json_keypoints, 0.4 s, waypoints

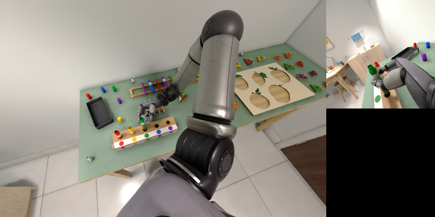R 306 -165 112, -44 87 -24, 89 45 -1, 6, tips 13 26 105, 13 51 105, 6 37 55, -8 35 49. Base. Head -48 58. Camera 96 -53 579, 35 -39 -85, -75 -66 0
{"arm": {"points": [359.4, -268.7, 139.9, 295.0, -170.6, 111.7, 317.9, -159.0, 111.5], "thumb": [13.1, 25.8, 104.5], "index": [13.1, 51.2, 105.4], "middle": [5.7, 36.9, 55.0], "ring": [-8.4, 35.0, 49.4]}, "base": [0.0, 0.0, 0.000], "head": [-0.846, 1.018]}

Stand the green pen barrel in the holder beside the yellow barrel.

{"arm": {"points": [357.9, -268.9, 125.6, 296.0, -168.5, 101.4, 313.9, -159.4, 101.7], "thumb": [14.4, 32.7, 103.1], "index": [14.0, 44.7, 103.5], "middle": [5.7, 36.8, 55.7], "ring": [-8.4, 35.0, 49.3]}, "base": [-0.1, -0.1, 0.000], "head": [-0.844, 1.017]}
